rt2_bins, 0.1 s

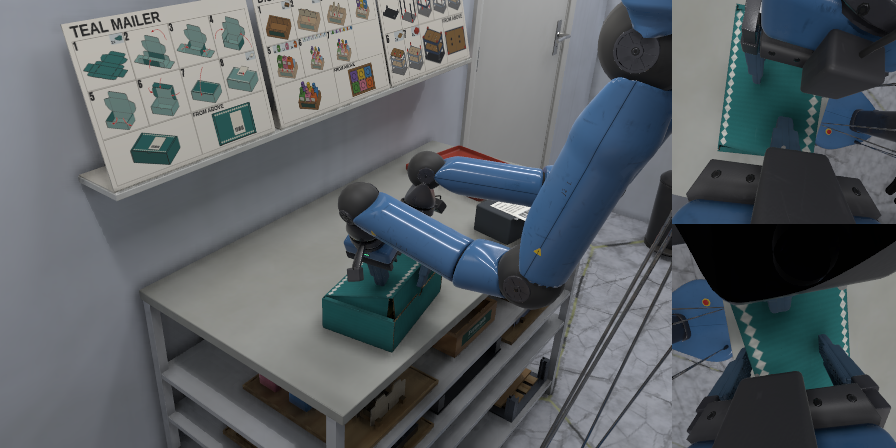R 507 44 105, 10 18 -98, 98 13 13, 94. L 503 117 127, 5 -42 -91, -99 -13 1, 0. Base. Camera -114 1022 840, 55 -68 -48, -78 -63 0

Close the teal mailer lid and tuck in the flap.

0 122 127 132 128 126 128 0 128 128 126 128 128 128 255 128 128 128
